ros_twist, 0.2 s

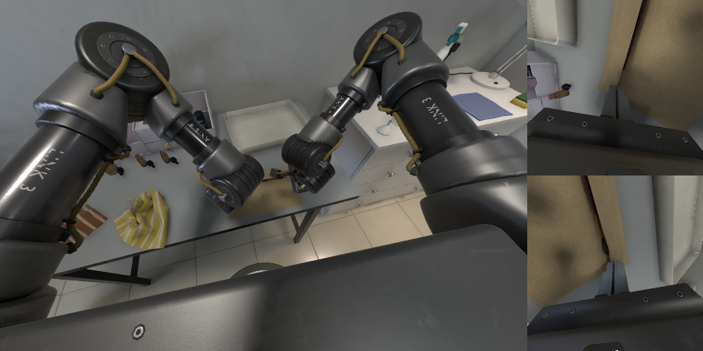R 465 -177 32, 60 3 -80, 80 4 60, 2. L 454 39 32, 59 2 -81, -80 -4 -59, 2. Base. Head -11 55. Camera 121 -13 556, 56 -11 -82, -19 -98 0

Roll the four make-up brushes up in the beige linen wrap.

right_twist: {linear: {x: -0.003, y: -0.003, z: -0.021}, angular: {x: 0.04, y: -0.10, z: -0.01}}
right_gripper: {position: 0.000}
left_twist: {linear: {x: -0.004, y: 0.000, z: -0.024}, angular: {x: 0.01, y: -0.08, z: 0.00}}
left_gripper: {position: 0.000}
cmd_vel: {linear: {x: 0.000, y: 0.000}, angular: {z: 0.00}}
head: {pan: 0.00, tilt: 0.00}
